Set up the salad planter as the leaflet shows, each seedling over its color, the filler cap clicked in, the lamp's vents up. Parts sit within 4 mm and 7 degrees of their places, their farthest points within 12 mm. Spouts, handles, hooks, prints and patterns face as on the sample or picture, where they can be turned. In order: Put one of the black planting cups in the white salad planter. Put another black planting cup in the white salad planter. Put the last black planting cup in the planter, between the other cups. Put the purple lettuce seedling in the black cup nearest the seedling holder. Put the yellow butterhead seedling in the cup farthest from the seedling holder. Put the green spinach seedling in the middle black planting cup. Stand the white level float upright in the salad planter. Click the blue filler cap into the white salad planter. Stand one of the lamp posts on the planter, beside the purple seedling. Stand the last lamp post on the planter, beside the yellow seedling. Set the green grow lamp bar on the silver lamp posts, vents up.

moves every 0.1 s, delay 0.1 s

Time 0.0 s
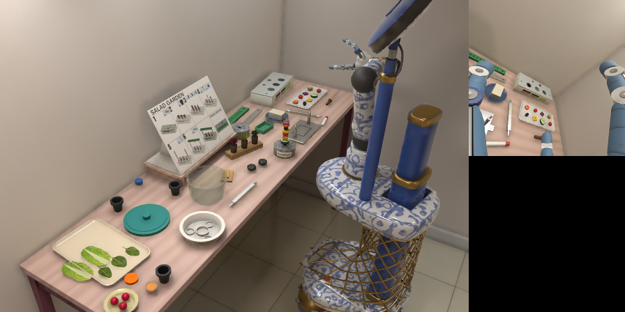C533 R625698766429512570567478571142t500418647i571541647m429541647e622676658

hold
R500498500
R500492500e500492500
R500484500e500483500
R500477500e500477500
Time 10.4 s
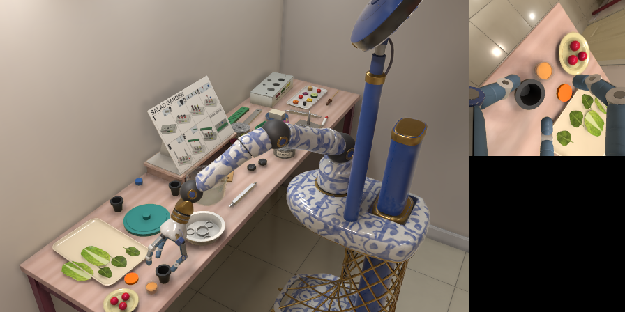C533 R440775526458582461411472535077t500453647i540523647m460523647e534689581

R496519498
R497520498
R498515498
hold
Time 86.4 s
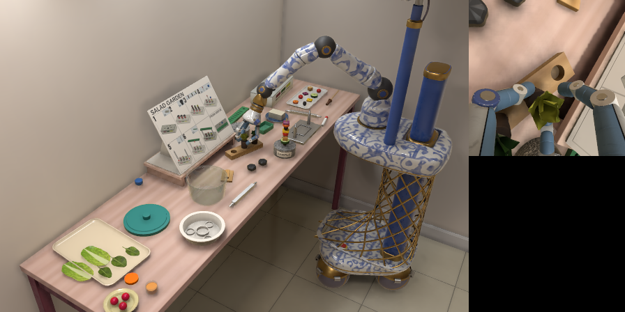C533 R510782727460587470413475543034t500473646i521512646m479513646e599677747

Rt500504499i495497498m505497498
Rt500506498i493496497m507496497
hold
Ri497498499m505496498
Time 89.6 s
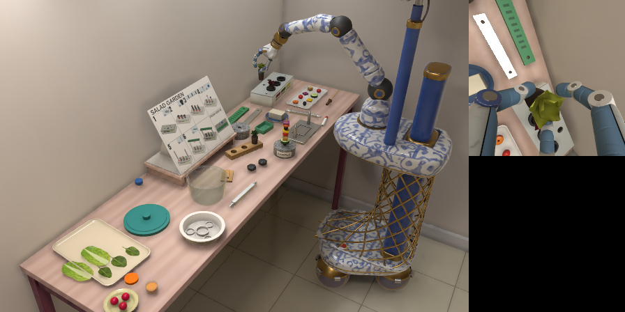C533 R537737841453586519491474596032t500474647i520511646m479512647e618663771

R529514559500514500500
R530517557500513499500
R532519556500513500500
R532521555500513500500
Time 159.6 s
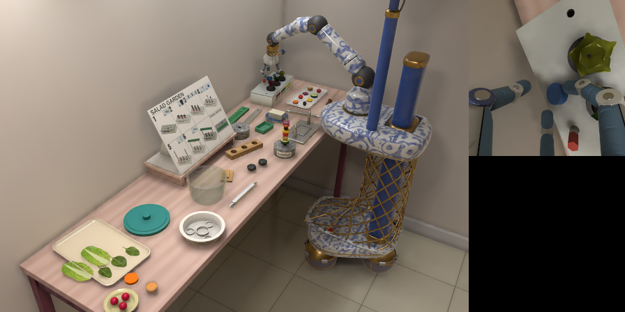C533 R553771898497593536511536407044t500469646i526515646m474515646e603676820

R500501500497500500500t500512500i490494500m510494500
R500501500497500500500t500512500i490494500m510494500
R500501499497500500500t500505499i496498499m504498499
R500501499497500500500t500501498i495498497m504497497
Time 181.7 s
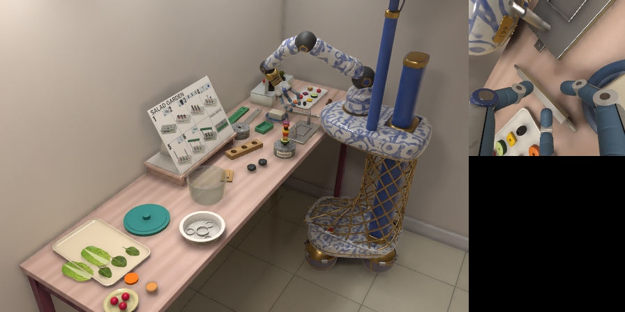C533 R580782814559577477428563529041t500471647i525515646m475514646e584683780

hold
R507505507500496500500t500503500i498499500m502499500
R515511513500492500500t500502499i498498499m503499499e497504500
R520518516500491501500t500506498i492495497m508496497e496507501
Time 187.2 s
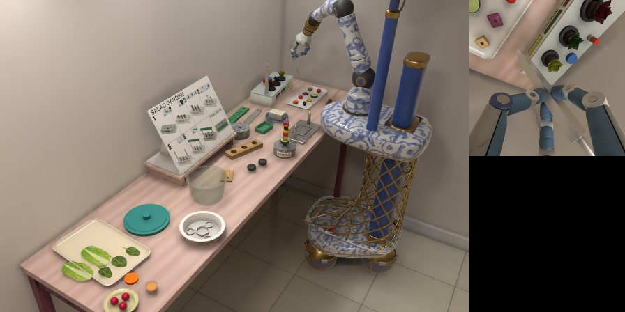C533 R587740896459587527418452531010t500491644i513507645m487507645e625654808

R483515537509506517500t500500501i481496490m518496491
R484514524509504511500t500501500i482497490
R490509511506502506500i483498491m516498492
R495505503t500499500i484498492m515498493
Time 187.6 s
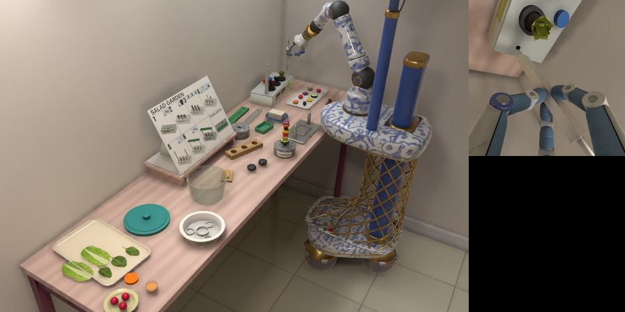C533 R581745910446574539432434531010t500490645i513507645m487507645e625658816

R498502499501500501500i485498493
Rm514498493
R499500499m515498492
Rt500501500i482497491m517497491
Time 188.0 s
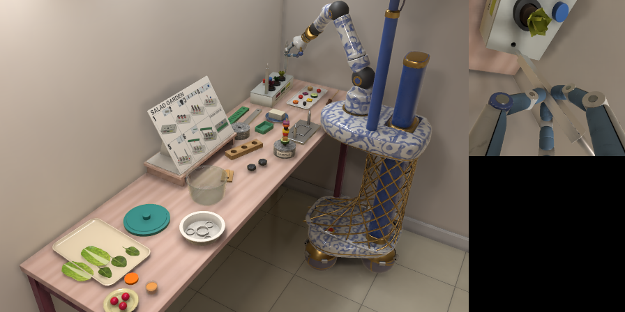C533 R580746910445573540433433530011t500490644i513507645m487507645e625658816

Ri481496490m518496491
R501503498500501501500
R503509496500501502500i483497491m517497492
R503512496501501502500i483498491m516498492
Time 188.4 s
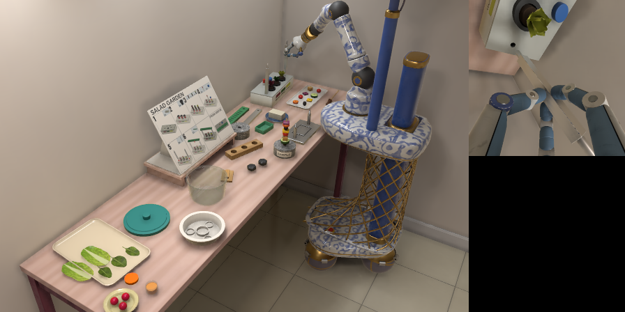C533 R580747910444572541433432530010t500490645i513507645m487507645e626658817

R501510499t500499500i484498492
R499506502
R498504503
R499504502t500501500i482497490m518497491
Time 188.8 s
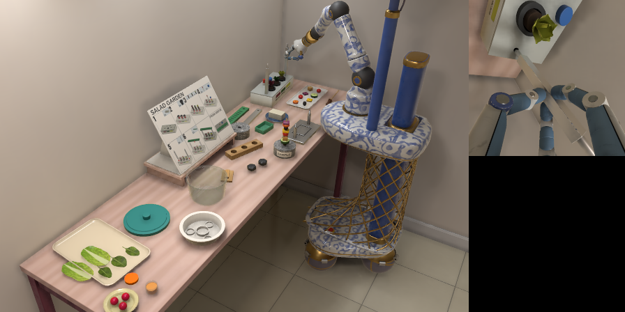C533 R580750910444571542434431530011t500490644i513507645m487507645e625659818

R500503500i480496489m519496490
R500502500
Ri482497491m517497491
hold
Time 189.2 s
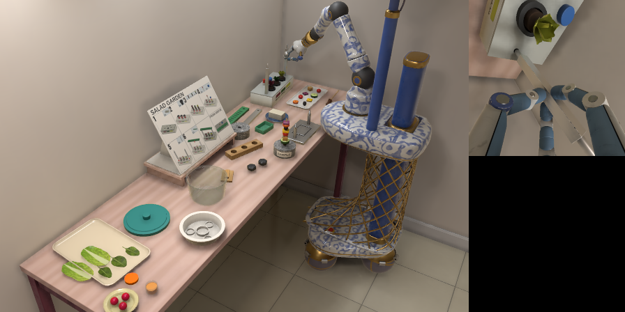C533 R580752910444571542434431530010t500490644i513507645m487507645e625660819

Ri483498491
Rt500499500m517498492
R500501500498500499500i483498492m516498492
R500502500496500496500
R499501500494500491500t500501500i481497490m518496490
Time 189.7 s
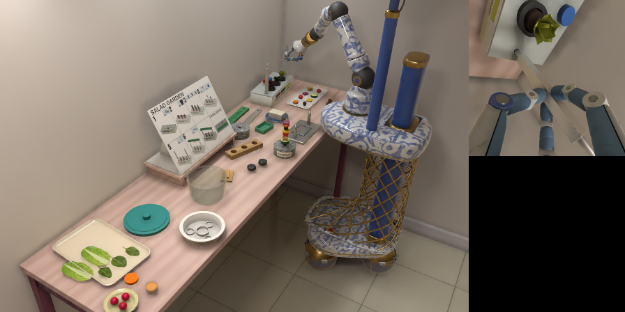C533 R580752910445573540434432531011t500490644i513507645m487507645e624660819

R498500501490500486500
R498500502487499482500t500508496i487492493m514492493
R499500502485499479500
R499500502485500478500
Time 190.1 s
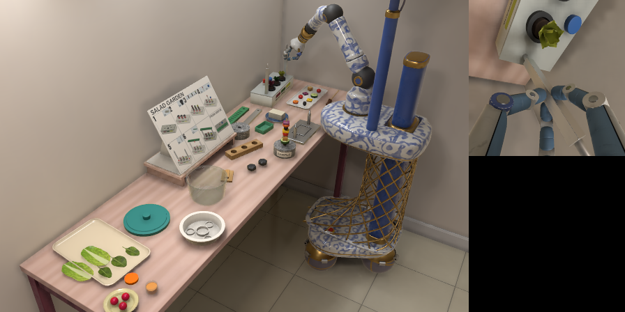C533 R580752910460587528421452539008t500493643i513506645m487506645e615666819

R498500502485500478500t500503498i486495493m514495493
R497500502486500478500m513497494
R498500502486500479500i486497493
R498501502488500482500t500502499i487497494m513498495
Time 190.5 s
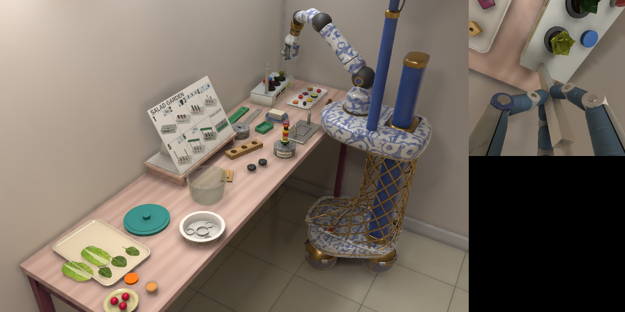C533 R580752910489599509412486545007t500493643i514505645m487504645e606681828

R499501502491500487500m513498494
R500501500494500492500m513499494
hold
Ri487498494
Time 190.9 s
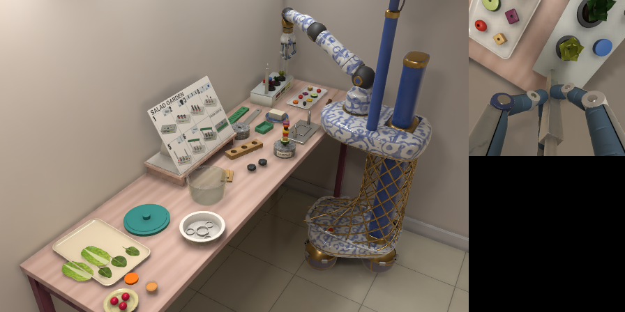C533 R580752910506600498411507546008t500493643i514505645m487504645e606692836

hold
hold
R499501500499497500500m513500494
R499501499499494500500t500501499
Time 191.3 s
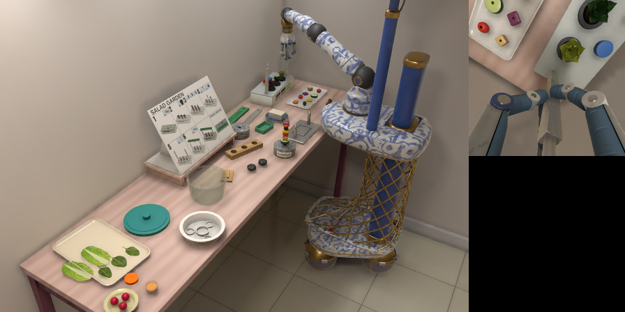C533 R580752910506600497411507545008t500493643i514506645m487504644e606692837

R499501499500493500500i486498493
R499501499500494500500i486497493m514500494
R499501499500496500500t500502499i485496493m515499494
Rt500503499i484496492m516499493
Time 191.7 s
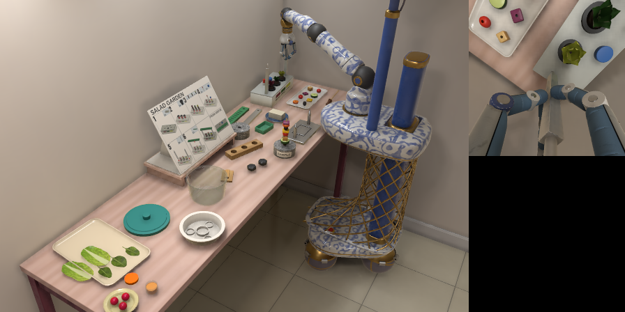C533 R580752910507600498408507538008t500493643i513506645m487504644e606692836

hold
hold
R500506501t500501499i492498496m508499496
R500510502t500499500i500499500m500499500
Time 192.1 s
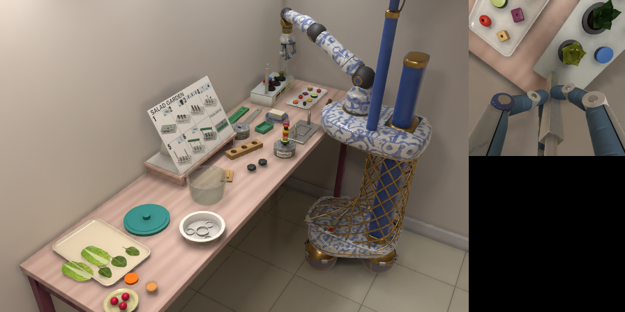C533 R580752910507600498407507537007t500493643i513506645m487504644e606692836

R500514502i501501500m499500500
R500516501t500498500i501501500m499501500
R500516500t500497500i501502500m499502500
R500515499t500496500i502502500m498503500e494504498
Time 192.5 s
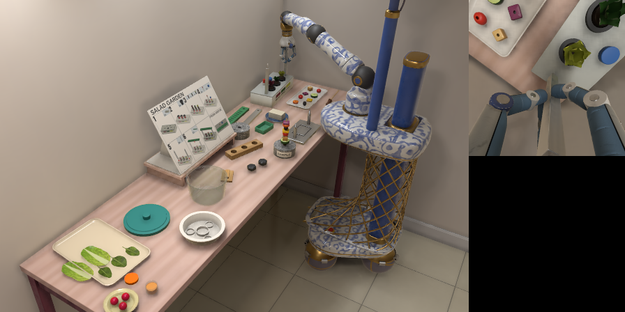C533 R580758911507600498407507537011t500491643i515506645m485504644e605693836

R500516500t500487502i508507501m491508501e494506499
R499516500t500484503i511508501m488510502
R500517500t500485503i508506501m491508502
R500521500499500500500m496504501
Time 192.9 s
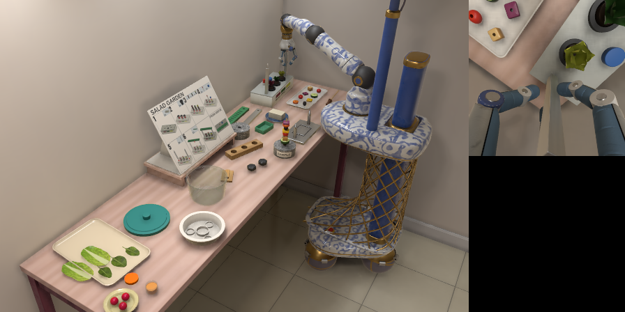C533 R580760910506600499407506537037t500476646i524514646m475513646e604694835

R500522501t500496501
hold
Rt500499500
Rt500499500
R500520501t500496500i503502500m498502500
R500510501t500491500i508505500m493504500
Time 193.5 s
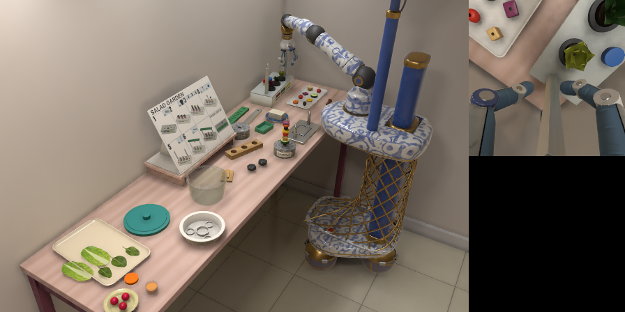C533 R580760910505600499407505537042t500471646i525514646m474514646e604694835

R501498500t500486500i512507500m488507500
R509487497t500483500i515509500m485509500
R519478493t500487500m488507500
R526474489
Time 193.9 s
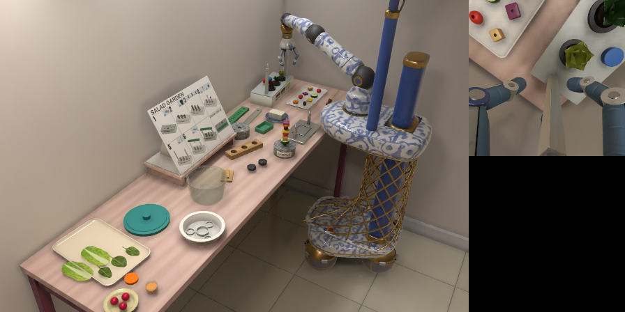C533 R582757910506600498407507537071t500456647i538522646m462522646e605689833

R527478486
R520482475502500501500e500464468
R510485461504500502500
R499487446506500503500
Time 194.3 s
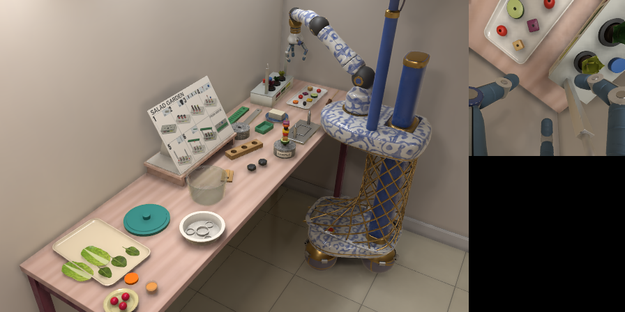C533 R591749902504600500407504537082t500451646i542524646m457525646e606673820

R492490437507500504500
R488491432508500505500
R487492431508501505500e527462435
R484493433507501505500e534469442
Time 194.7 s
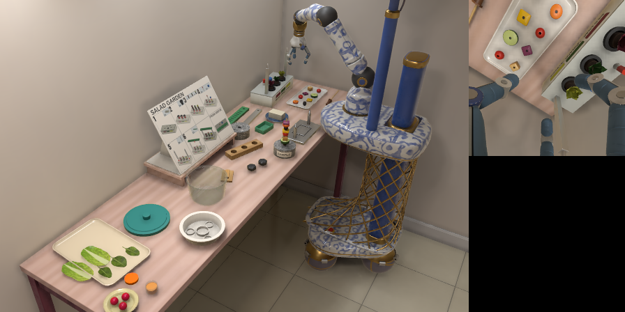C533 R588745876497599511407493537082t500451646i542524646m457525646e614655792

R481494434507500506500e542474452
R477495436507500507500e546479462
R474496437506501507500
R468498439506501507500
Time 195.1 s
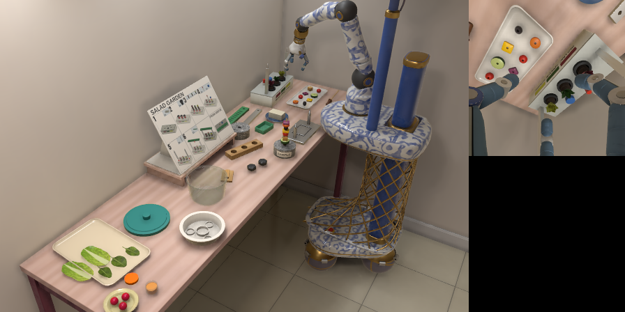C533 R580742850488597522409480537082t500451646i542524646m457525646e633646776

R464501441506500508500
R459506445505500509500
R455511450505500509500e484507468
R450518459504500510500e469513465
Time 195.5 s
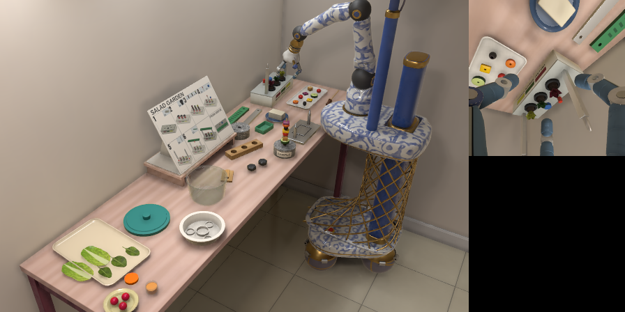C533 R564744827477593530412467535082t500451646i542524646m457525646e635645766

R447524468503500511500
R445530478500500511500
R443533483497499510500
R442535487493499508500
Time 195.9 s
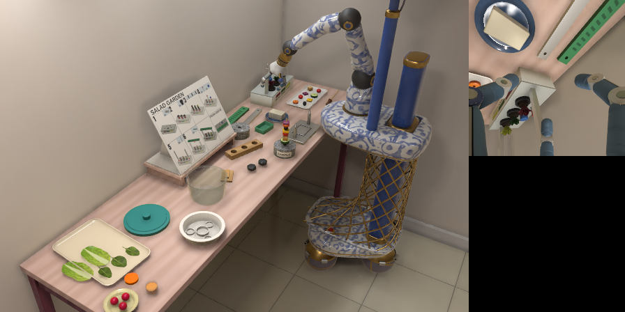C533 R542754814465587534418454535082t500451646i542525646m457525646e618654758

R442535488490499506500
R442535488488500503500
R442534488488500500500
R443534488488500499500
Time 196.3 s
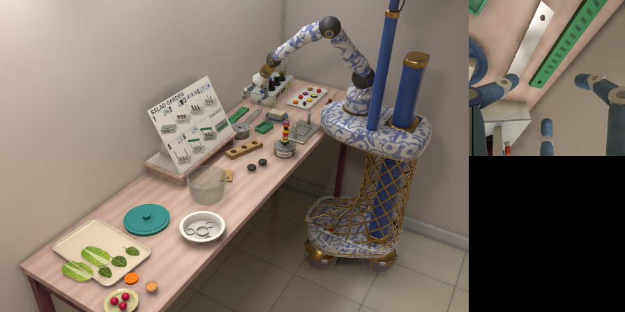C533 R518768809461589523421454541082t500451646i542525646m457525646e598666765

R445533489489500499500
R456527491490500500500
R468520494493500501500
R483510497496500502500
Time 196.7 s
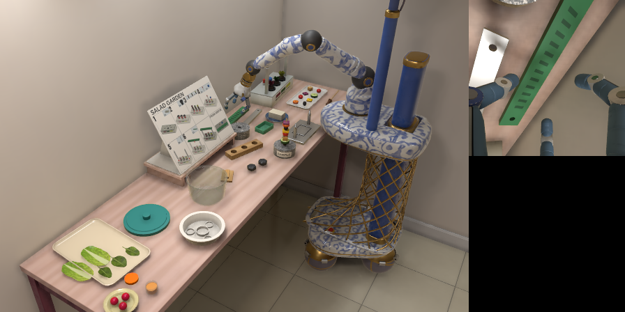C533 R498780804463592511420462547082t500451646i542525646m457525646e585682770

hold
R499500501499500501500
R500500501
R500501500499500499500
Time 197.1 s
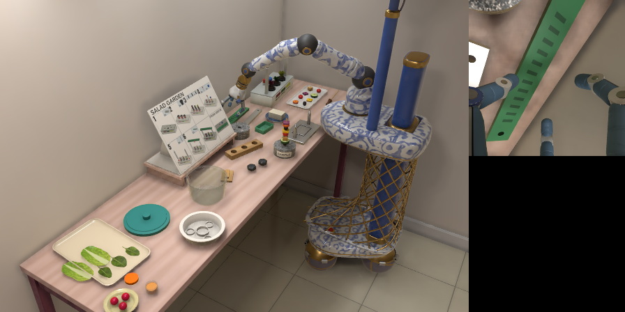C533 R495782804462592509421462548082t500451646i542525646m457525646e584683772

R500503500499500496500
R499505500498500491500
R497508501497500486500
R497511501497500483500
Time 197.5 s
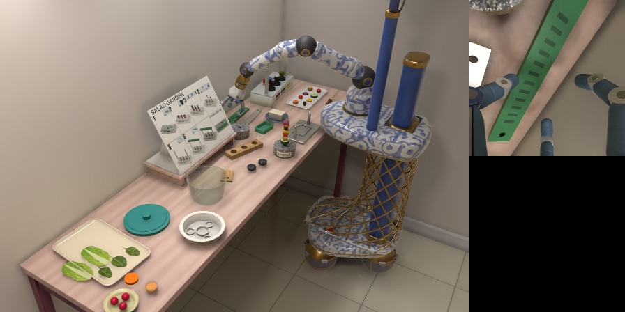C533 R495783803470595507418470549082t500451646i542525646m457525646e580689772

R498516501497500482500
R499519501497500484500
R500520501498500490500
R500518500
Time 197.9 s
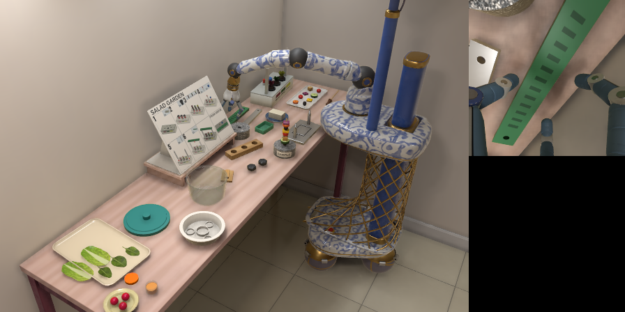C533 R495790804493600503413493549082t500451646i542525646m457525646e574707779

R500511499
R500504500500500500500
hold
hold
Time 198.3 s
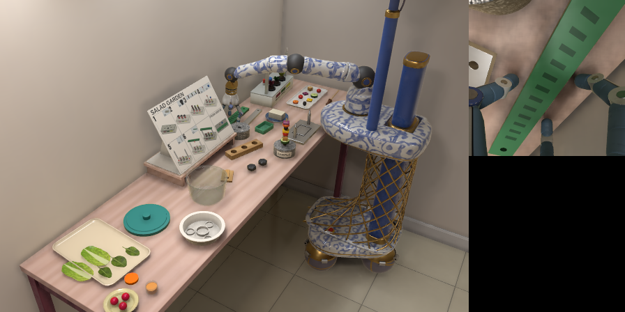C533 R495794803495600503413494549082t500451646i542525646m457525646e573710779

Rt500503500i497498500m502499500
Rt500509500i493496500m507496500
Rt500512500i490494500m510494500
Rt500511500i490494500m510494500
Rt500503500i496498500m504498500
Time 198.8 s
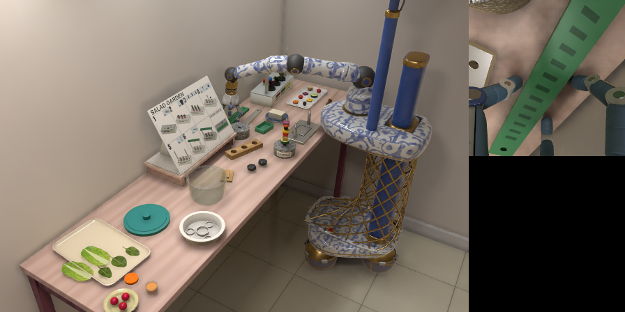C533 R495794803495600503413494549066t500460647i535520646m464521646e573710779

Rt500508498i490494498m510494498
Rt500515495i483490494m517490494
Rt500518494i479487492m521487492
Rt500517495i485489494m515489494
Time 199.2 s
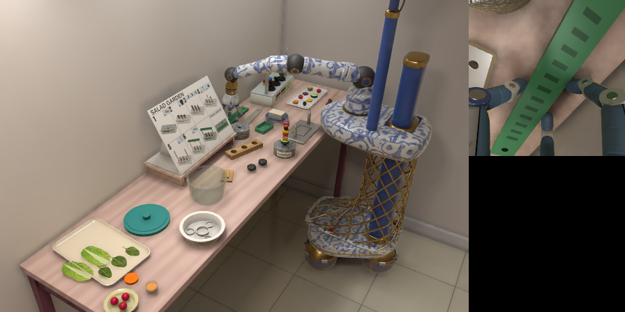C533 R495794803495600503413494549052t500463646i527518645m473518645e573710779

Ri487488495m511490496
Rt500515497i494490498m505492499
Rt500513497i497491499m502493499
Rt500511498i499492500m500493500
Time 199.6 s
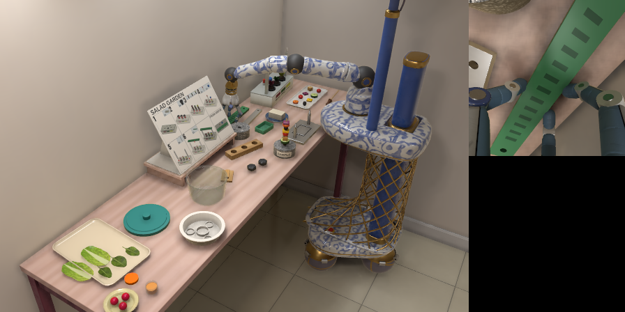C533 R495794803495600503413494549048t500463646i523518645m477518645e573710779

R500498500t500508498i502494500m497495500
R500489501t500506499i504495500m495496501
R502477503500500501500t500506499i505496500m494497501
R509462508500500503500t500505499i505497501m494498501e511463492
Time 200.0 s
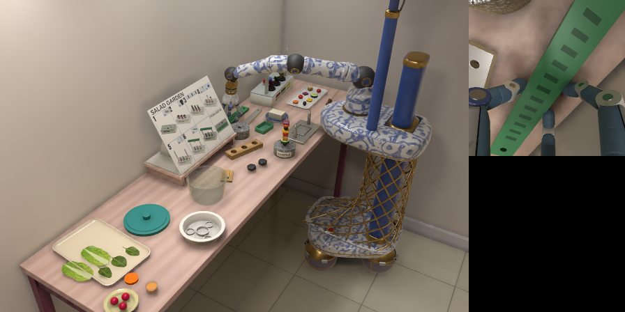C533 R495792804495600503413494549050t500462647i525518645m475517645e574707779

R515450514501500506500i505498501e516448490
R519444517501500507500e523443492
R520443519501500507500t500507499i502497500m498496500
R521443519501499507500i498497499m502497499
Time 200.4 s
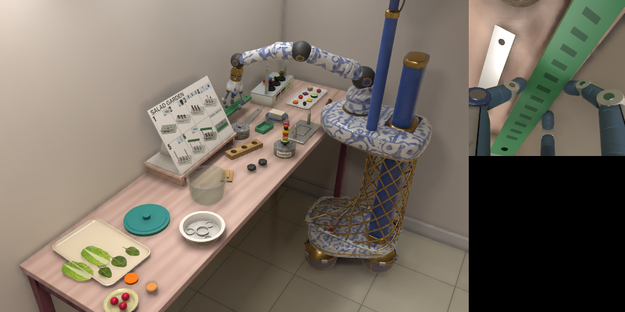C533 R501772810486599504414486549054t500462647i528518646m472518646e583684776

R521443520501499507500i497496499m503497499
R520443520502500506500m502497499
R520444520502500506500i499497499m501497499
R520444519502500507500t500506499i500497500m500498500
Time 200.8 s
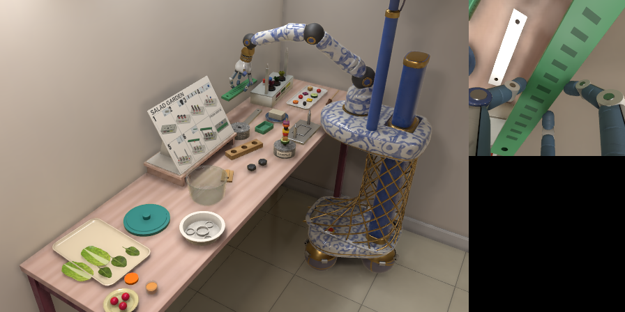C533 R509748818475597506416476548052t500462647i527518646m473518646e596667778

R522444521502500507500t500505499i501498500m499498500
R526450526502500507500e532475504
R531459532503500507500
R538474537503500507500
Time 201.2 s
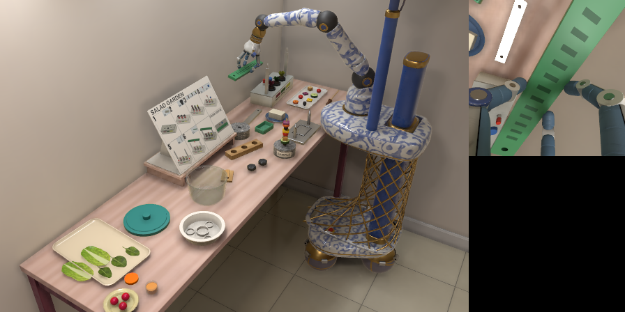C533 R519727828465593508419465547053t500462647i527518646m472518646e610656780

R542486542503500507500
R544497544504500507500
R544502544505500506500
R544506543505500503500
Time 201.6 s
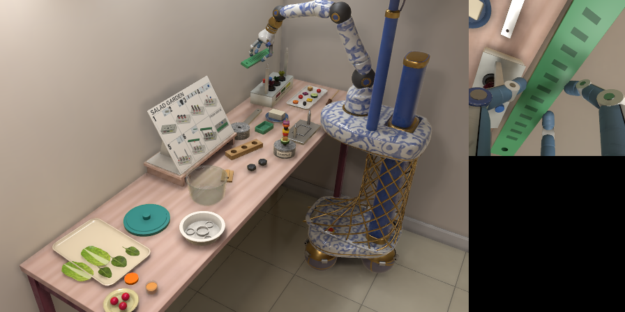C533 R536722845455588513423454545053t500462647i527518646m472518646e625649785

R544508544505500500500
R542510543505500497500
R540510540504500495500
R532508532503501496500e498502508
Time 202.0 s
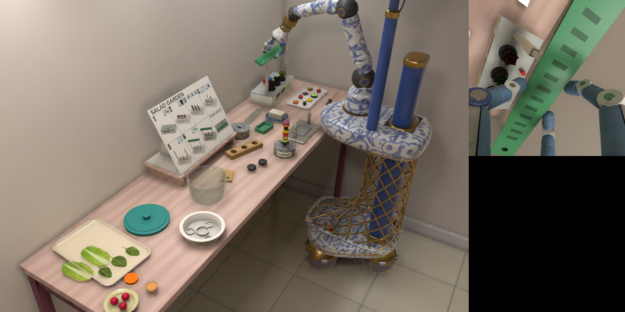C533 R553725863455587519423452541053t500462647i527518646m472518646e629648790

R523506523503501499500e499501504
R512503512
hold
hold
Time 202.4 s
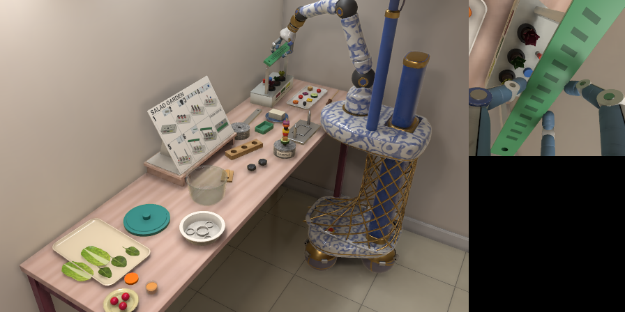C533 R562727872457588522422452540053t500462647i527518646m472518646e629648791

hold
hold
hold
R499500504498500495500
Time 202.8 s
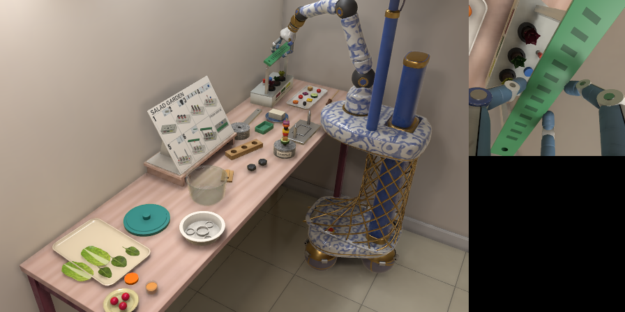C533 R562727872457588522422452540053t500462647i527518646m472518646e628648791

R497501509496500490500
R496503513493501486500
R495503515492501484500
R496503516492501483500
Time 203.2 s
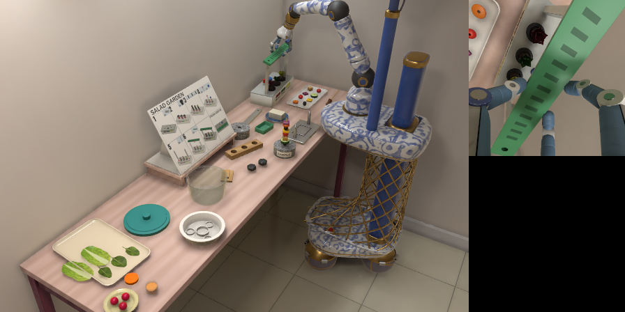C533 R561728876474595514415470544053t500462647i527518646m472519646e616655797

R496504516492501483500
R496504513493501485500
R497503511494501489500
R498501506496500494500
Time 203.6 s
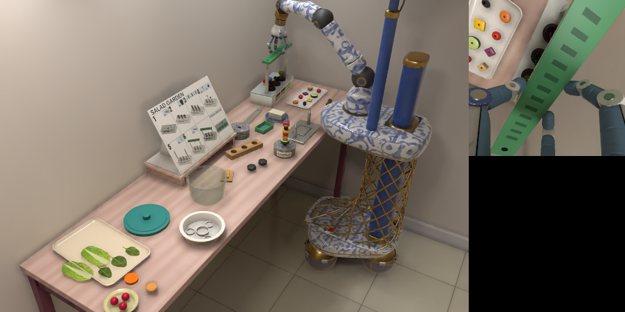C533 R560730881495600504412493547053t500462647i527518646m472519646e604667808

R500500502499500498500
hold
hold
R500505500
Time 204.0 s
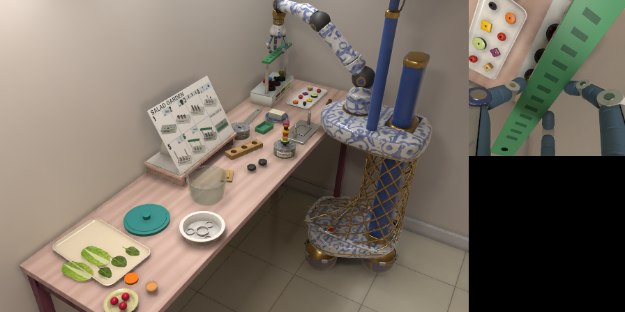C533 R560730882497600504412496547053t500462647i527518646m472519646e604669810

R501510501499499500500
R501511500
R501509500
R500506500
